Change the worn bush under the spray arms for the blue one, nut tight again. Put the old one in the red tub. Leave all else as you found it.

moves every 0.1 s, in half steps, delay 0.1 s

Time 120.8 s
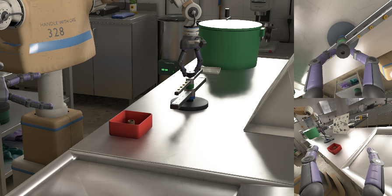C516 R426582572589514544537534413126t500426646i500574647e343564592 L541605712500600500416500445033t500525646i500475646e509516755

Lt500501500i500499500
Lt500503500i500497500
Lt500505500i500496500
Lt500507500i500494500
hold
L497496503t500502500
hold
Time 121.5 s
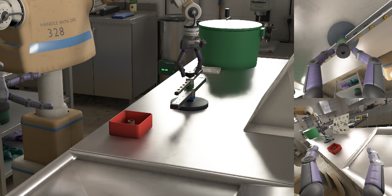C516 R426582572589514544537534414126t500426646i500574647e343564592 L541605713500600501416500445046t500532646i500470646e509516755

hold
L499500504500492500500
L500500503499456499500
L500498503499416499500
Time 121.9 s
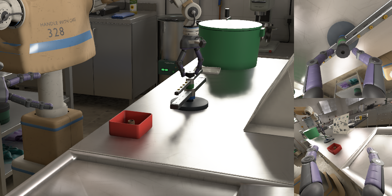C516 R426582572589514544537534414126t500426646i500574647e343564592 L540605712500600501417500444047t500532646i500468646e509516755

L499498504499392501500
L497498503499388501500
L497498503500386500500e503514494
L499498504501386499500
